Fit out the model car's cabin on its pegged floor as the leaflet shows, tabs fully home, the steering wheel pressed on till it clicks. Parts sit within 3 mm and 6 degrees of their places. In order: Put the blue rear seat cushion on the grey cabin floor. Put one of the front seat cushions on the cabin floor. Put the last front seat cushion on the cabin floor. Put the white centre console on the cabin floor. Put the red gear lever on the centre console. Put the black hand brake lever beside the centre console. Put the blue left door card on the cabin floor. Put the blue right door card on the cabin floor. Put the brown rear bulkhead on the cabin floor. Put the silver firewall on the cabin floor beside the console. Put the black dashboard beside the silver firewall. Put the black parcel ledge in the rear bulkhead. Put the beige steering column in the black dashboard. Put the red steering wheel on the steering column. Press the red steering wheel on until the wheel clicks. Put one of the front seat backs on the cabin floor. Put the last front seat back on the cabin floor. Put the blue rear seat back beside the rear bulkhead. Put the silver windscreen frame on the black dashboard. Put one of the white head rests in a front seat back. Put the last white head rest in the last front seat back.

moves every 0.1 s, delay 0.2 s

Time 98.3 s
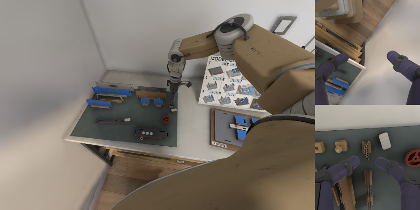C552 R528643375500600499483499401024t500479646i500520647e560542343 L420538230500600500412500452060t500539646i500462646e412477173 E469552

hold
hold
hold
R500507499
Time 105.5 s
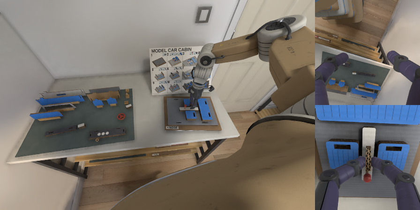C552 R555643364500600498499498400003t500491646i500511647e589540339 L419538230500600500412500452060t500539646i500462646e412477173 E469552

hold
R500499499
R500501499
R500503498
R500504498
R500504499
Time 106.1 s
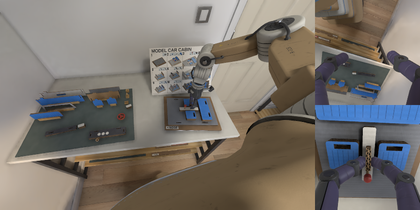C552 R555644364500600498499498400003t500491646i500511647e589541339 L419538230500600500412500452060t500539646i500462646e412477173 E469552

R500504499
R500504499
R500504499
R500503499
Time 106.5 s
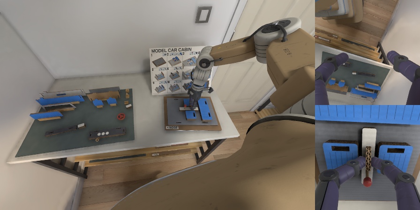C552 R555646364500600498499498400003t500491646i500511647e588542339 L419538230500600500412500452060t500539646i500462646e412477173 E469552

hold
hold
hold
Rt500504498i500494498
Rt500499500i500499500
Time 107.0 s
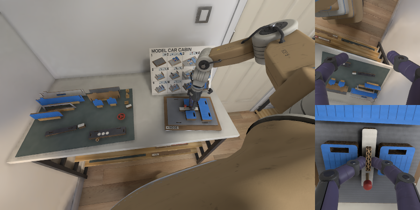C552 R555648365500600498499498400003t500491646i500511647e587543339 L419538230500600500412500452060t500539646i500462646e412477173 E469552

Rt500498500i500502500
Rt500496500i500504500
Rt500493500i500506500
hold
Rt500494500i500501500
hold
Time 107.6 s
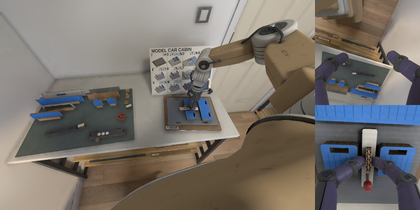C552 R555648364500600498499498400010t500488646i500515647e587543339 L419538230500600500412500452060t500539646i500462646e412477173 E469552

R500494499t500495501
R500485499
R500476499t500498501
R500471499t500501500
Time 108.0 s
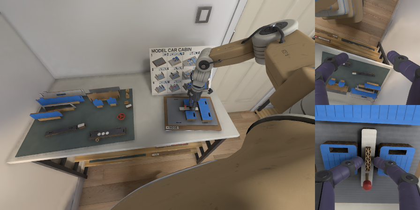C552 R555647364500600498499498400016t500484646i500516647e588542339 L419538230500600500412500452060t500539646i500462646e412477173 E469552

R500473499t500502500
R500481499
R500489498
R500495498t500501500
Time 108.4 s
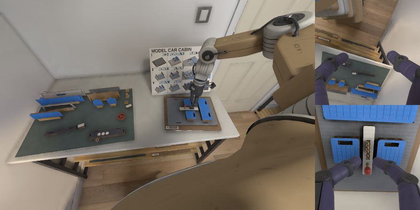C552 R555637364500600499499499400017t500482646i500516647e591537338 L419538230500600500412500452060t500539646i500462646e412477173 E469552

hold
hold
B501501502
R500498499 B505503507
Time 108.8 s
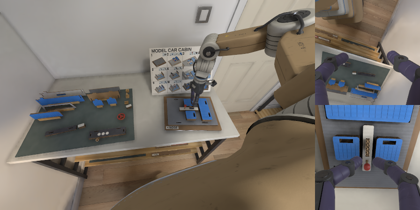C552 R555634364500600498499498400015t500484646i500516647e592536338 L419538230500600500412500452060t500539646i500462646e412477173 E469552

B512506515
B518509524
B523512532
B528516539
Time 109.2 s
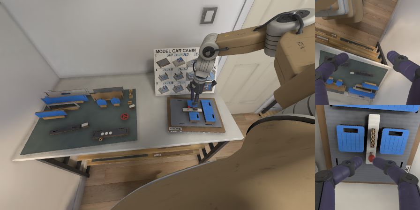C552 R554634365500600498499498400015t500484646i500516647e592536337 L419538230500600500412500452060t500539646i500462646e411477174 E469552

B533519545
B537520550
B541523556
B543525559
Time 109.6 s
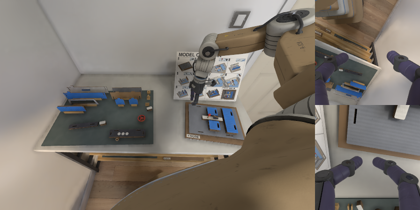C552 R554634364500600498499498400015t500484646i500516647e595536335 L419538230500600500412500452060t500539646i500462646e412477174 E469552

B545526561
B545526562
B546526563
B546526562
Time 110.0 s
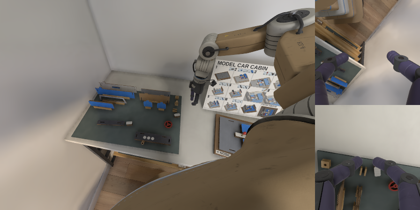C552 R555634364500600498499498400015t500484646i500516647e596536334 L419538230500600500412500452060t500539646i500462646e413477173 E469552

B544525560
B542524557
B539522553
B534520547
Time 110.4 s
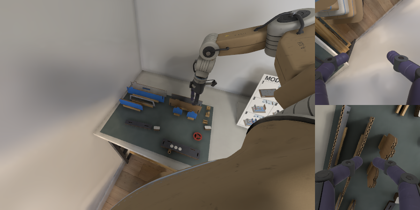C552 R555634364500600498499498400015t500484646i500516647e596536334 L419538230500600500412500452060t500539646i500462646e413477173 E469552

B530517541
B524513533
B519510526
B513507518
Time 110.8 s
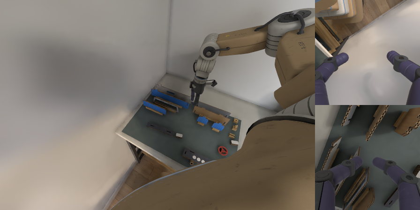C552 R556634364500600498499498400015t500484646i500516647e595536335 L420538230500600500412500452060t500539646i500462646e413477172 E469552

B507504509
hold
hold
hold
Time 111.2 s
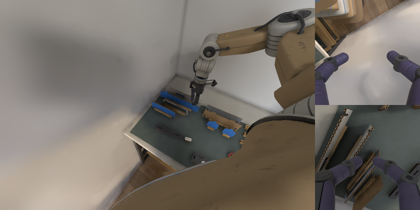C552 R555634364500600498499498400015t500484646i500516647e593536337 L420538230500600500412500452060t500539646i500462646e413477172 E469552

hold
hold
hold
hold
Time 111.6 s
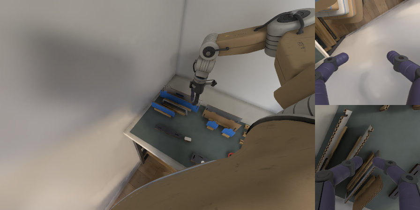C552 R555634364500600498499498400015t500484646i500516647e591536338 L419538230500600500412500452060t500539646i500462646e412477173 E469552

hold
R492498506499507500500t500497500i500502500
R482497515499516501500
R472496524498525501500t500498500
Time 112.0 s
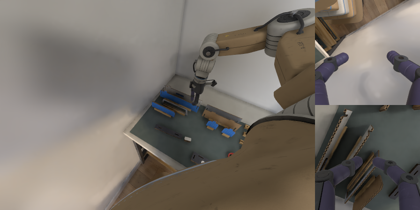C552 R555634365500600498497498400015t500484646i500516647e591536338 L419538230500600500412500452060t500539646i500462646e412477173 E469552

R467497529497530501500
R468502526497527501500
R476508518499520501500
R487511510500512500500
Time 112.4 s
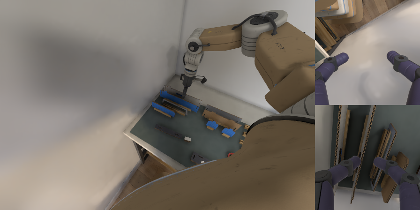C552 R543634376497600494461493408019t500481646i500517647e577538342 L419538230500600500412500452060t500539646i500462646e412477173 E469552

R497511503
R501506500501501500500
hold
hold
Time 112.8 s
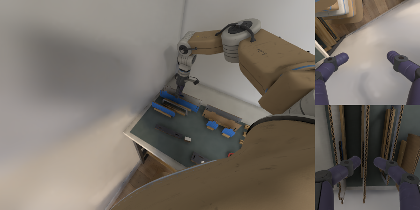C552 R538639380496600493447492415019t500481646i500518647e566543343 L420538230500600500412500452060t500539646i500462646e412477173 E469552

hold
R500507499
R500514499
R500515499499499500500
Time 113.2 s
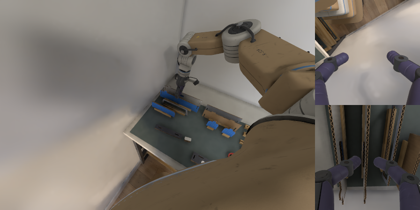C552 R538639380496600494447493415019t500481646i500518647e566544343 L420538230500600500412500452060t500539646i500462646e412477173 E469552

R501511499
R500505499
hold
hold
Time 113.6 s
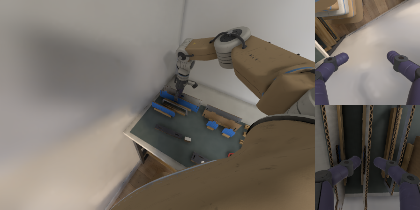C552 R538646380496600492448491415019t500481646i500518647e563548343 L420538230500600500412500452060t500539646i500462646e412477173 E469552

Rt500506500i500494500
hold
Rt500506500i500494500
Rt500506500i500494500
Rt500506500i500494500
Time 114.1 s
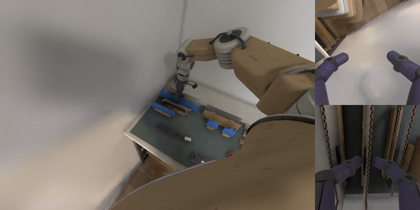C552 R538646380496600493448492415012t500486646i500514647e563549343 L420538230500600500412500452060t500539646i500462646e412477173 E469552

Rt500506500i500494500
R500497498t500502499i500497498
R500488498t500504498i500492496
R500476499t500506496i500489494
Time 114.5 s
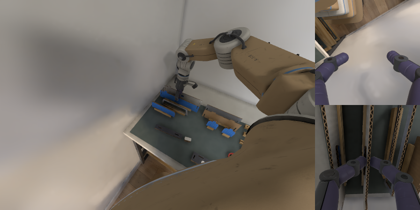C552 R538646380496600493448492415001t500491647i500509648e563549343 L420538230500600500412500452060t500539646i500462646e412477173 E469552

R500462498
R501454498t500507497
R501455498i500490496
R500461498
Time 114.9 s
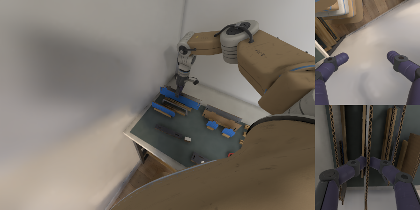C552 R538637380496600493448492415000t500492646i500508646e566543343 L420538230500600500412500452060t500539646i500462646e412477173 E469552

R500471498
R500482498
R501491498
hold
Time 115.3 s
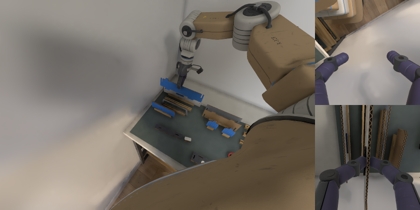C552 R538620381496600493448492415000t500492646i500508647e569533343 L419538230500600500412500452060t500539646i500462646e412477173 E469552

hold
R500499498
hold
hold
B498499497
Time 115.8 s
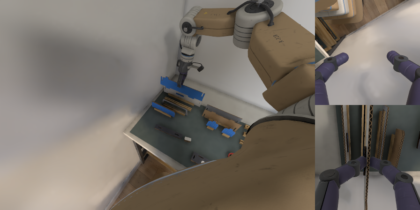C552 R538619380496600493448492415000t500492646i500508647e569532343 L420538230500600500412500452060t500539646i500462646e412477173 E469552

B492496489
B483492478
B474487466
B466483454
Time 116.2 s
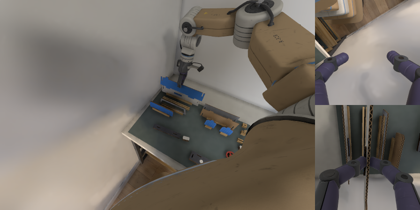C552 R538619380496600493448492415000t500492646i500508647e569532343 L420538230500600500412500452060t500539646i500462646e413477172 E469552

B458481444
B451478436
B447476430
B444475427
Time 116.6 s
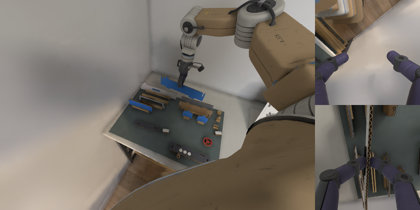C552 R538619380496600493448492415000t500492646i500508647e565532345 L420538229500600500412500452060t500539646i500462646e412477170 E469552

B442475425
B443475425
B444475426
B445475428
